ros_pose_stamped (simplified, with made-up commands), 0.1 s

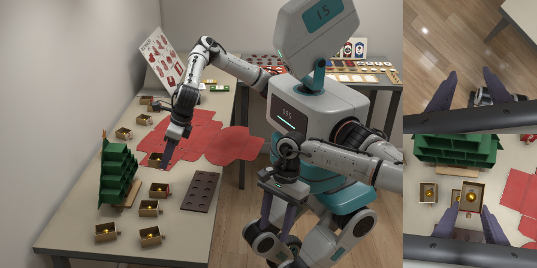R 545 -110 923, 28 -20 -94, -57 -82 0, 46. L 374 288 883, 16 6 -98, 35 -94 0, 57. Base. Camera 851 926 1649, -34 -79 -50, -91 41 -3
right_pose: {position: {x: 0.5446, y: -0.1096, z: 0.9230}, orientation: {x: 0.939, y: -0.296, z: 0.164, w: 0.054}}
right_gripper: {position: 0.0458}
left_pose: {position: {x: 0.3739, y: 0.2877, z: 0.8827}, orientation: {x: -0.980, y: -0.177, z: -0.086, w: 0.016}}
left_gripper: {position: 0.0566}
base: {forward: 0.0000, left: 0.0000, turn_left: 0.000}

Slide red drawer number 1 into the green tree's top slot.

right_pose: {position: {x: 0.5764, y: -0.0999, z: 0.9505}, orientation: {x: 0.936, y: -0.305, z: 0.168, w: 0.056}}
right_gripper: {position: 0.0446}
base: {forward: 0.0001, left: 0.0000, turn_left: 0.000}
